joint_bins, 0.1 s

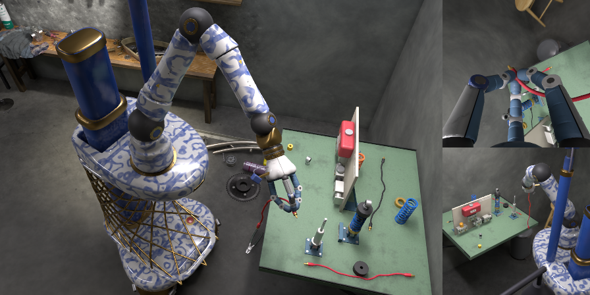R joints -80 33 -66 126 -61 13 -54, 557 64 959, 69 -37 -61, -42 48 -77, 5, tips 0 -10 145, 11 4 146, -9 4 146. Torso joints 475. Base. Camera 743 -520 1923, -38 51 -77, 80 60 0

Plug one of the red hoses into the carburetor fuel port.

126 102 131 127 128 138 108 0 128 125 130 132 130 131 124 131 131 128 128 128 128
